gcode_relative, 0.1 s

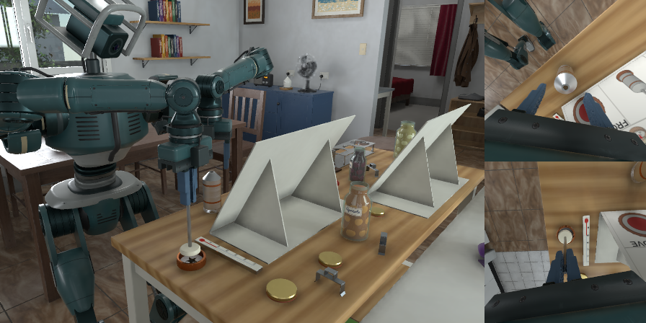R 524 -1 155, 0 0 -100, -30 95 0, 7. L 336 187 141, 1 -1 -100, 71 70 0, 72. Base. Camera 1125 -355 457, -73 61 -31, 64 77 1

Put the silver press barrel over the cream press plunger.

T1 G91 G1 X0.1 Y0.7 Z-4.7 A0.0 B0.0 C0.0 S0.0
T2 G91 G1 X-0.3 Y1.0 Z-9.2 A-0.3 B0.4 C0.0 S72.0
